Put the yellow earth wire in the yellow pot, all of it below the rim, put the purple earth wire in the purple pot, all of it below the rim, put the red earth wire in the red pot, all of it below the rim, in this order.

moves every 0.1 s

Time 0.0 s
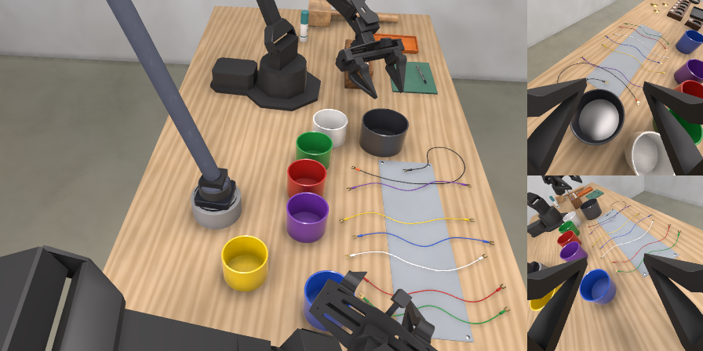C544 R538638335535551578586516451066 L564638455534558426410497456066

R502494501501500498500 L502494499499500499500
R507491504501498498500 L506494502499498499500
R514485510501494496492 L513494507499495499500
R526476520501488494500 L524494517499490499500
R536468531501483492488 L535494528499485499500
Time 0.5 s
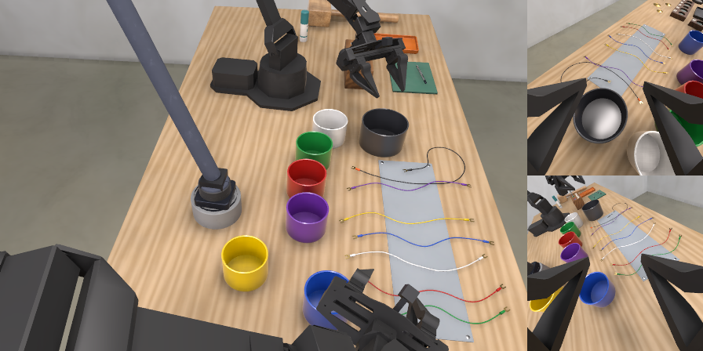C544 R541636337532551580588515455058 L566638457537558427412497453066

R542465539501478491500 L537494532499484499500
R545466544500476491495 L532494528498485499500
R543472546500475491500 L522493518498490498500
R540478548499475491494 L514493509
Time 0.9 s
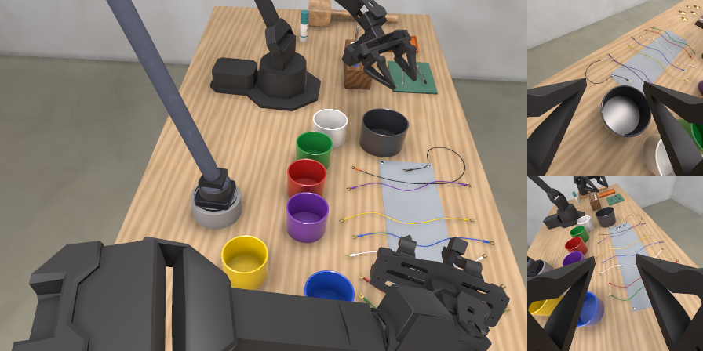C544 R554628349516549586597508478047 L575638466547558434420497440066

R536486549499474492500
R534493550498474492494
R530502549497474493500
R526508549496474493494
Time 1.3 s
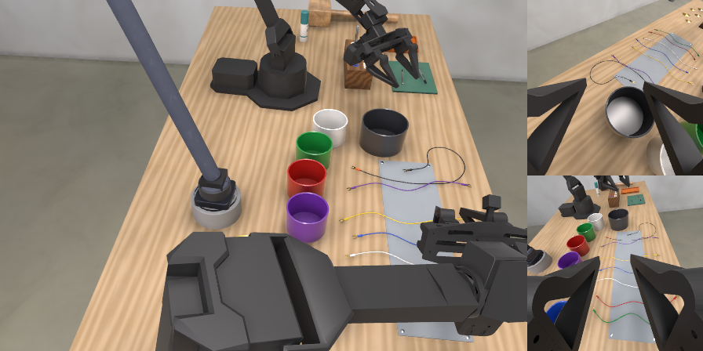C544 R565628364495551586600501505035 L577638467549558435421497438066

R521515549496474494500
R516521549495475494497
R511529548495475494500
R507537546494475494500
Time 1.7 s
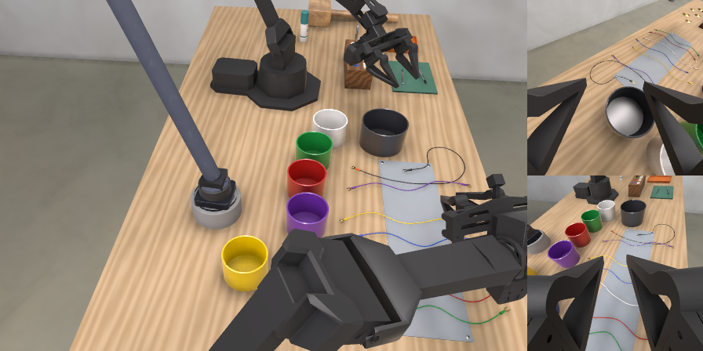C544 R571637378475557578595498532027 L577638467549558435421497438066

R502544543493475495500
R497550539492476495500
R493547533493480496500
R492537526495484496500
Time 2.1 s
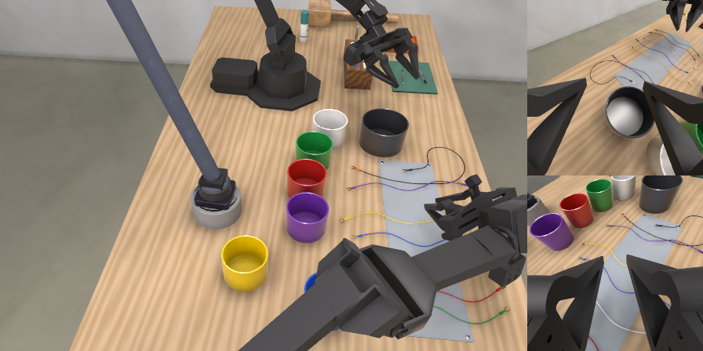C544 R571655390458565564583500556027 L577638467549558435421497438066

R495521518497489497500
R499506510
hold
hold
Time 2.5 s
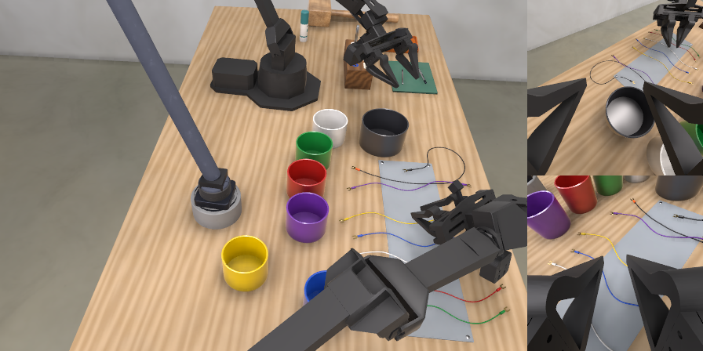C544 R569663393452567557577502563027 L577638467549558435421497438066

R502489504502500497497
R500491508500500496497
R497495513499499493495
R492501520496497490500
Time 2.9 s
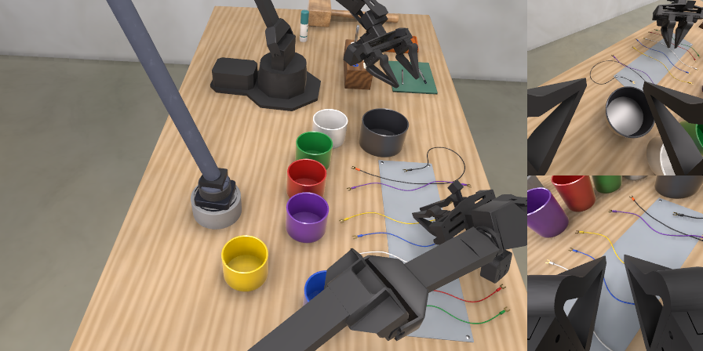C544 R569664394454569556578501563021 L577638467549558435421497438066

R489506524495496489500
R489509521496496490500
R493511515
R498507508
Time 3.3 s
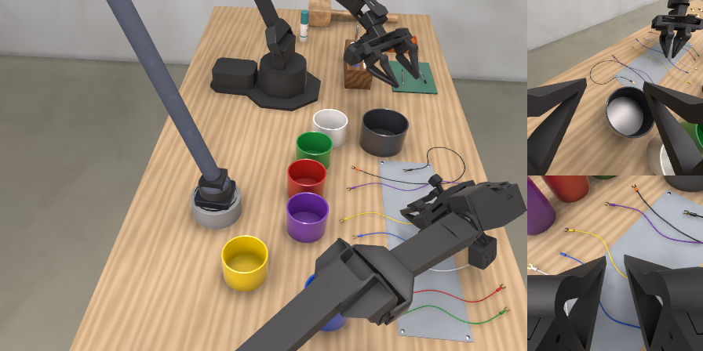C544 R566669400458576550575498566021 L577638467549558435421497438066

hold
hold
hold
R502498499
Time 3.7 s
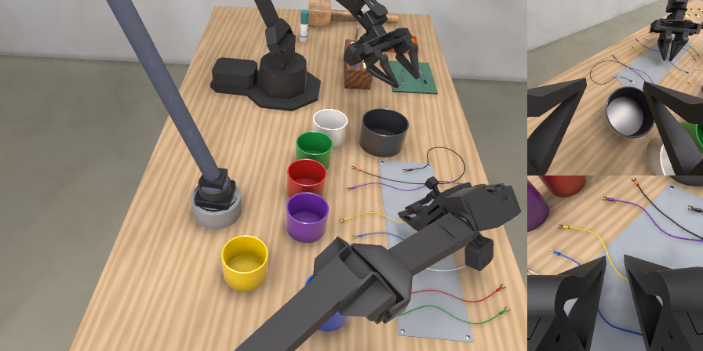C544 R566671400459576550575497566021 L577638467549558435421497438066

R504503498502499498500
R505507497
R506509496503500498500
R506509497502501498500
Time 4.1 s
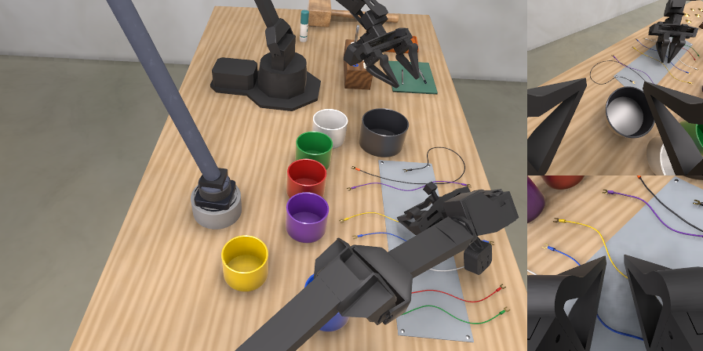C544 R566675400459576550574496567021 L577638467549558435421497438066

R505507498
R504502500
R503502500501501498486
hold
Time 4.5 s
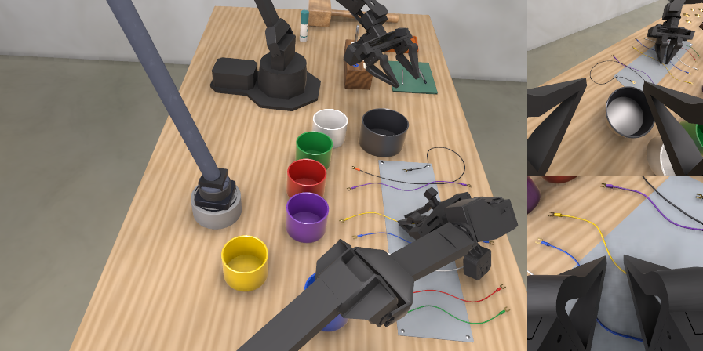C544 R567677399459575552575495566018 L577638467549558435421497438066

hold
hold
R502501501499500498497
hold
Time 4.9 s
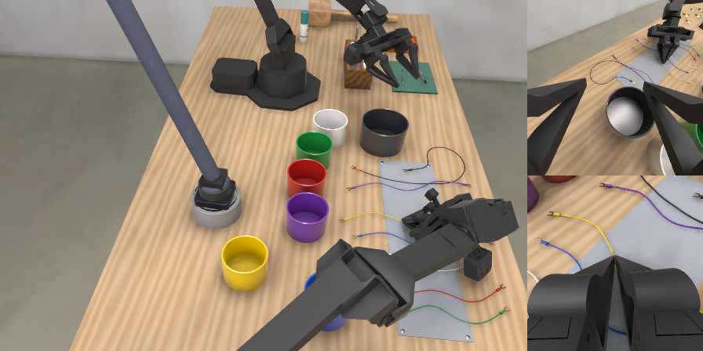C544 R567677399460575552575495566000 L577638467549558435421497438066

R502501501499500498506
R503484503502500498500 L502494499
hold
hold
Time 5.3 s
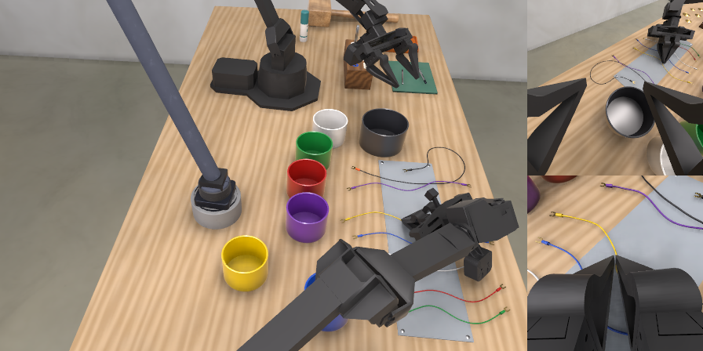C544 R567677399459575552575495566002 L577638467549558435421497438066

hold
hold
R504488505502501496500
R503491505501501495495
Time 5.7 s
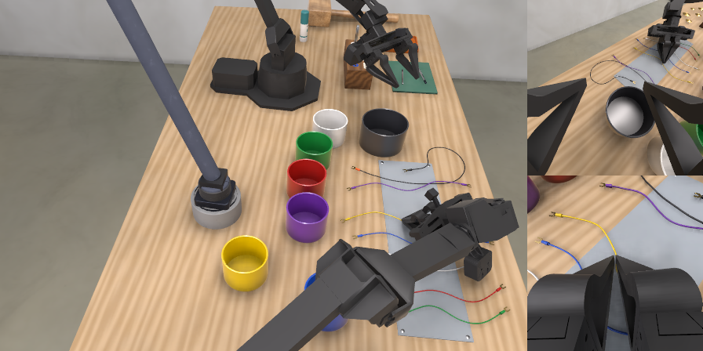C544 R567677399460575552575495566001 L577638467549558435421497438066

R503492505
R502490504
R501482504
R501470504
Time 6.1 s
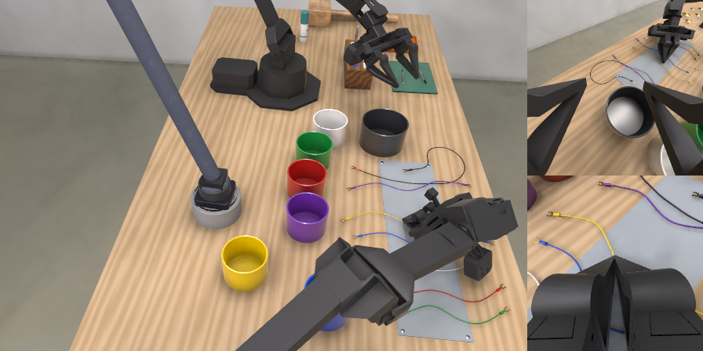C544 R567677399461576552576494565000 L577638467549558435421497438066

R501451502502500497500
R500431500504500499500
R499410501508500499500
R496399500510500500500
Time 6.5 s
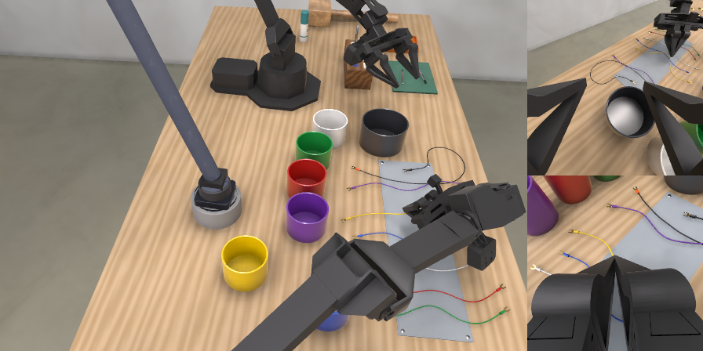C544 R565665399458574552576497565000 L577638467549558435421497438066

R492397498512500502500
R488398496512500502500
R485401496512501502500
R482405495511501502500
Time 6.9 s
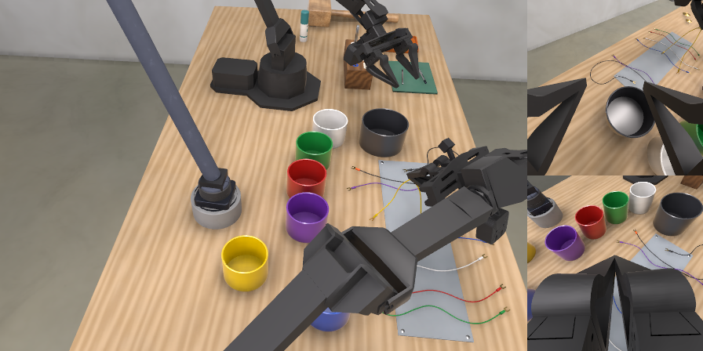C544 R561641398454567558576496565000 L577638467549558435421497438066

R482419495509501502500
R484435494508500501500
R490453495
hold
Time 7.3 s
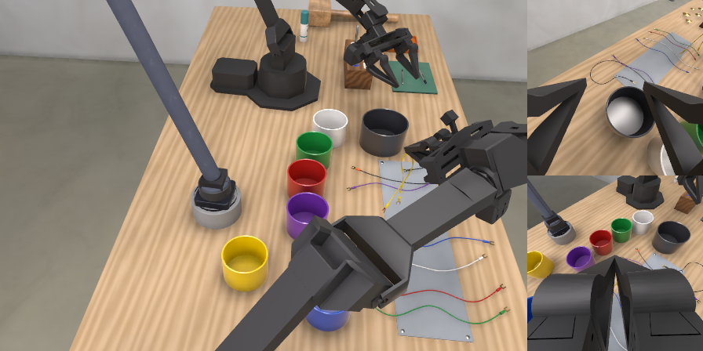C544 R557627397452562561576495565000 L577638467549558435421497438066

hold
hold
hold
hold
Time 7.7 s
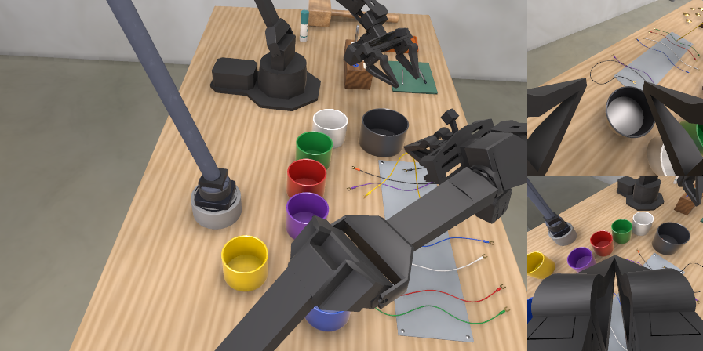C544 R557627397451562562576495565000 L577638467549558435421497438066

hold
R494477495
R488476493502501497500
R480475491
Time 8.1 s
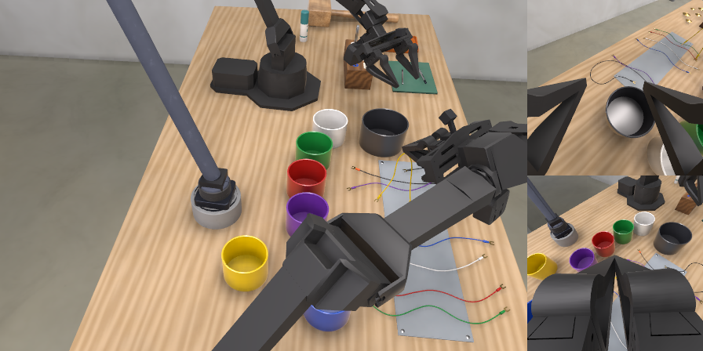C544 R555626396451562562576496564000 L577638467549558435421497438066

R471474489502500495500
R459473486
R448472483501499495500
R439472479501498495500
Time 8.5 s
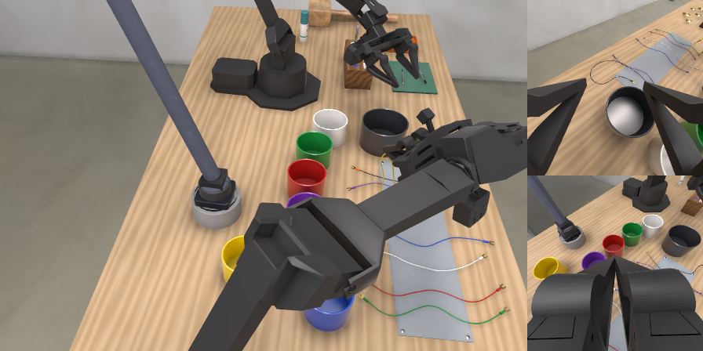C544 R544623391453563561577495564000 L577638467549558435421497438066

R433473476500498495500
R430476474500498495500
R427479474500499495500
R426483475500499495500
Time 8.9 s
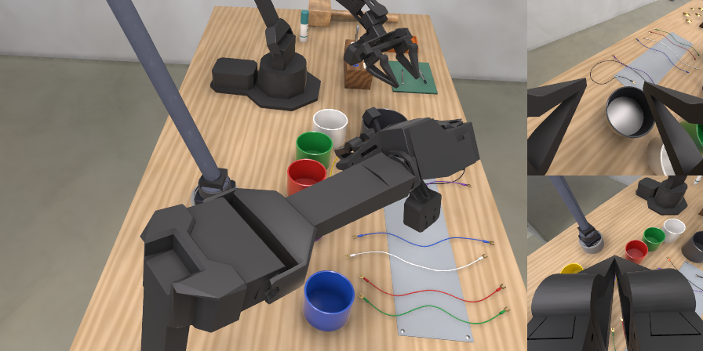C544 R526619384453566559576495565000 L577638467549558435421497438066

R426487475
R430491475500498496500
R437494476
R445495479500499497500
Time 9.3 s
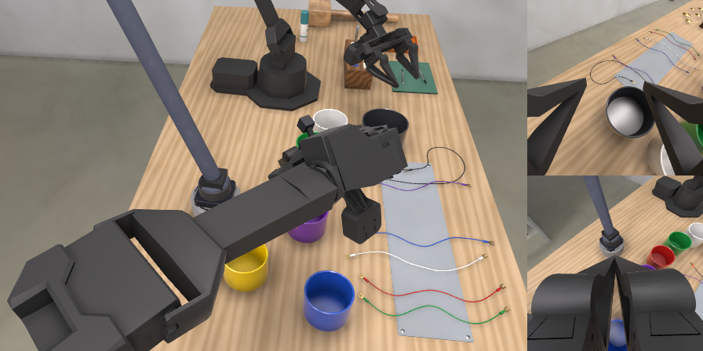C544 R502618376455568557574494567000 L577638467549558435421497438066

R454495483
R464494487
R474494490501500498500
R484495494
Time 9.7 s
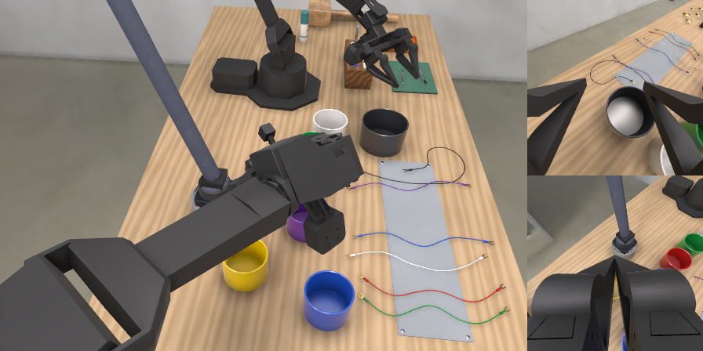C544 R491618372455570556574493567000 L577638467549558435421497438066

hold
hold
hold
hold
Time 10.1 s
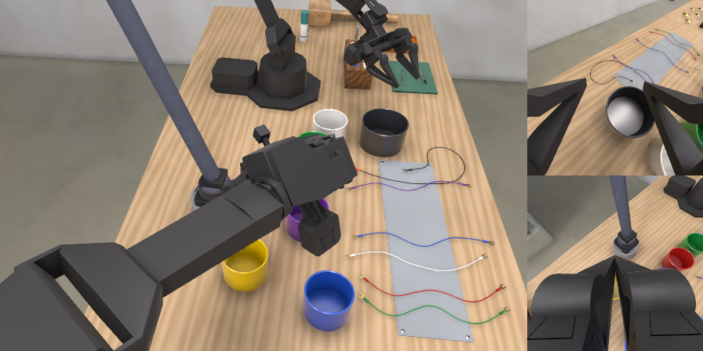C544 R490618372456570556574493567000 L577638467549558435421497438066

hold
hold
hold
hold
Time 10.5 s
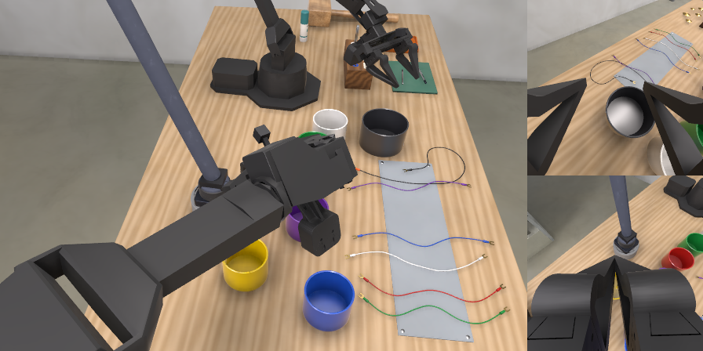C544 R490618372456570556574493567000 L577638467549558435421497438066

hold
hold
hold
hold
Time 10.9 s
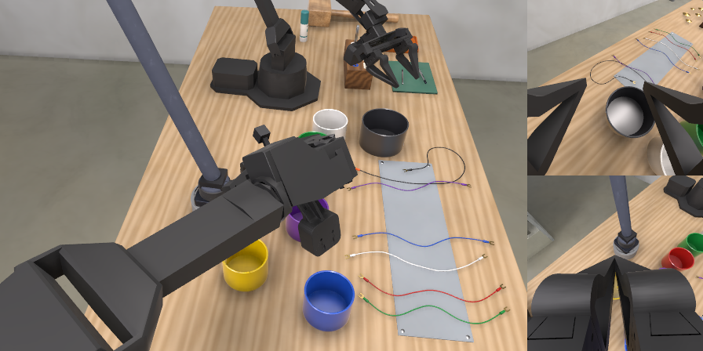C544 R490618372456570556574493567000 L577638467549558435421497438066

hold
hold
hold
hold
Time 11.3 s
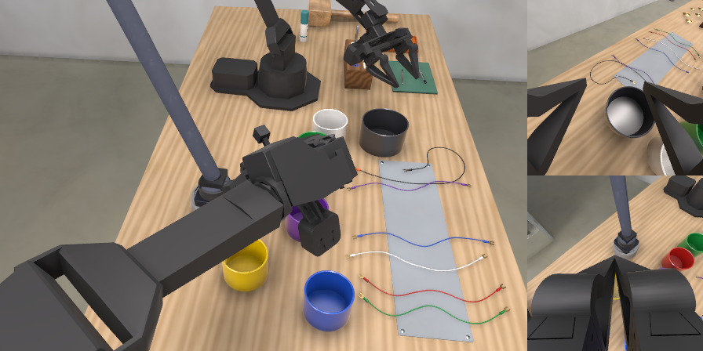C544 R490618372456570556574493567000 L577638467549558435421497438066

R497493500
hold
hold
hold
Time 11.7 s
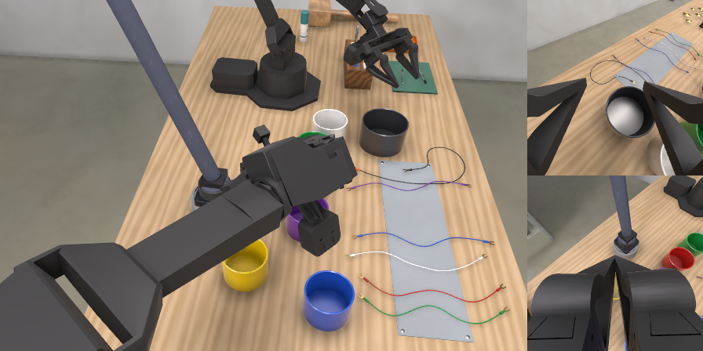C544 R490618371456570556574493567000 L577638467549558435421497438066

hold
hold
hold
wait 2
R497500499500499498500
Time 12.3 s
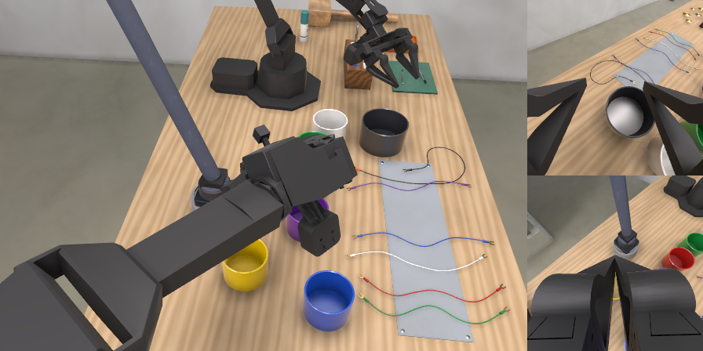C544 R490618371456570556574493567000 L577638467549558435421497438066

R497509498498498496500
R498521497495496493500
R498531497492494490500
R493535502489492488500
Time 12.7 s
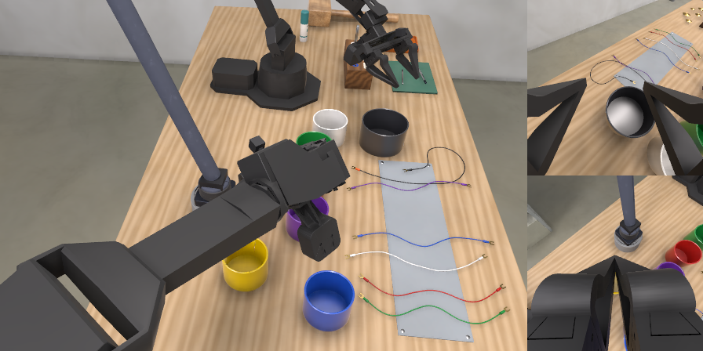C544 R490625370459577550571493570000 L577638467549558435421497438066

R487535508487491486500
R481533514486490484500
R481530516487490484500
R490527512490492486500
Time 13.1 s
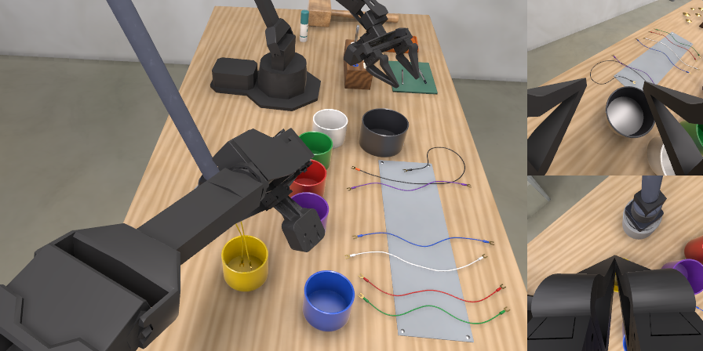C544 R485637373467589531563495578000 L577638467549558435421497438066

R502524506494494489500
R515522497497497493500
R523522490
R527524482500500498500
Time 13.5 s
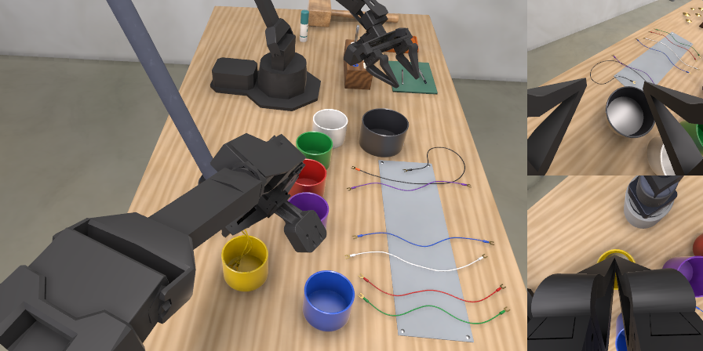C544 R488645372473593526558494581000 L577638467549558435421497438066

R529525479
R524527482
R516529489
R501529501
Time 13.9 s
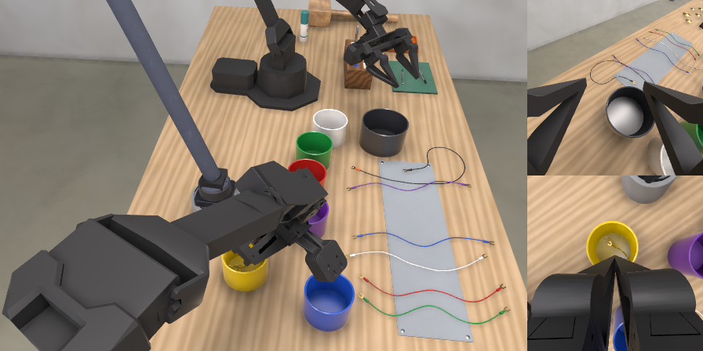C544 R495654367474593526559494581000 L577638467549558435421497438066

R487527511
R479526517
R475525519
R479523516
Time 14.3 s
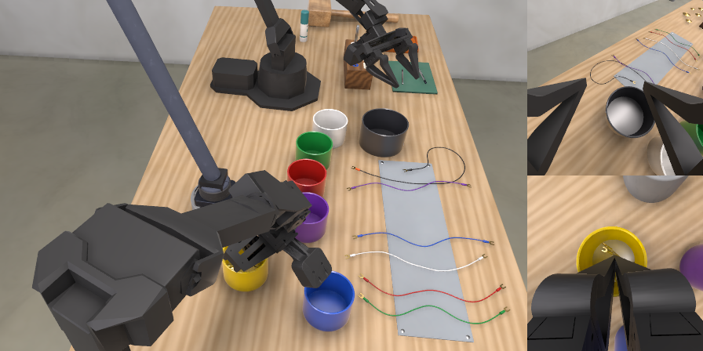C544 R490663371474593526559494581000 L577638467549558435421497438066

R484518513501500500510
R490511509501501500509
R494505505
hold
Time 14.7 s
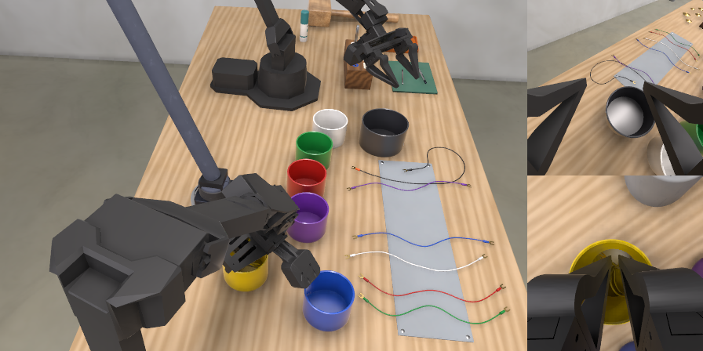C544 R487667373474593526559494581008 L577638467549558435421497438066

hold
hold
hold
hold
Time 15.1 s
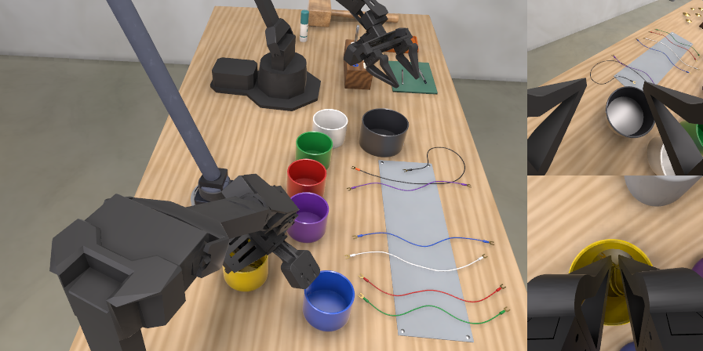C544 R487668373474593526559494581008 L577638467549558435421497438066

hold
hold
hold
R498488502
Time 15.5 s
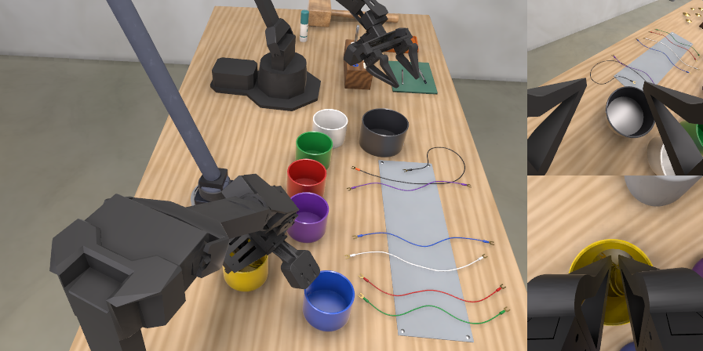C544 R487668373474593526559494581008 L577638467549558435421497438066

R498477502500500501506
R499457503502500501500
R502440507506499502509
R505438506510500507500
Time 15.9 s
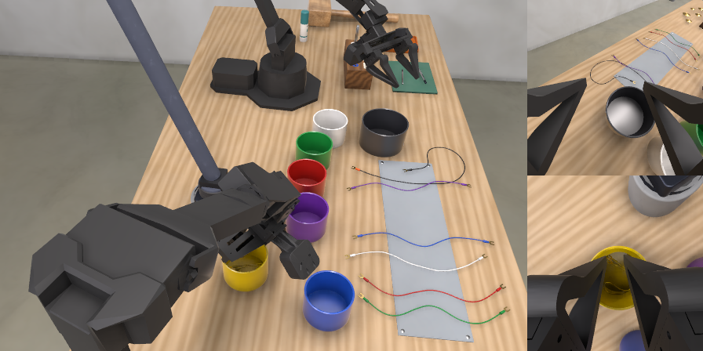C544 R485658373470592525558497581020 L577638467549558435421497438066

R508446503514501512505
R511455501516502515500
R510461502517502516500
R508467502516502513500
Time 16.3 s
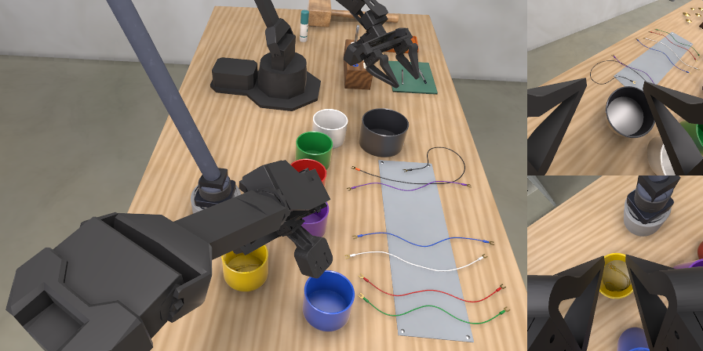C544 R488647372456582537560496580025 L577638467549558435421497438066

R506473503513501510500
R504479502510501506500
hold
R501489502
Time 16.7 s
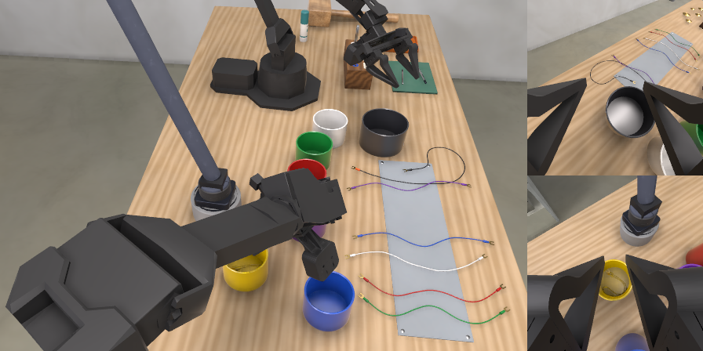C544 R489643372450575544561494579025 L577638467549558435421497438066

hold
hold
hold
hold
